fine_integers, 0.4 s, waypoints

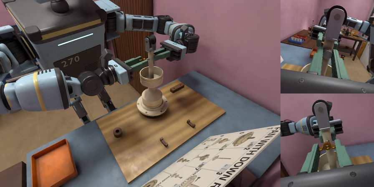R 490 99 306, 16 99 1, 99 -16 4, 32. L 501 160 306, -16 -99 4, -99 16 0, 19. Base. Camera 854 -230 575, -58 48 -66, 69 72 -7
49014,9867,30622,-13047,-11485,-13623,3244,50082,16029,30621,10630,-12520,11020,1853,0,0,0

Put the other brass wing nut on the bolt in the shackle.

49248,10674,30494,-12977,-11364,-13649,21,50070,16018,30620,10627,-12520,11018,0,-3,-12,-1
